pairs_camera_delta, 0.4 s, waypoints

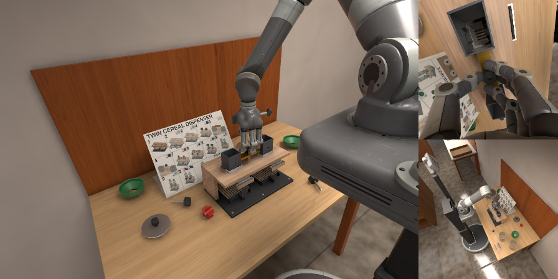R 162 31 903, 8 87 48, 24 45 -86, 26, tips 0 -23 175, 30 0 174, 0 27 179, -30 0 174. Base. Camera 678, -8 -87 -48

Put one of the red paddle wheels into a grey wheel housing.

position x=+2 y=+0 z=-1 rotation rx=+4.1 ry=+43.1 rz=+24.1 grip=-15 thumb thumb_x=+0 thumb_y=+16 thumb_z=-6 index index_x=+0 index_y=-1 index_z=+0 middle middle_x=+0 middle_y=-17 middle_z=-5 ring ring_x=+0 ring_y=+0 ring_z=+0 | base forward=+0 left=+0 turn_left=+0.0
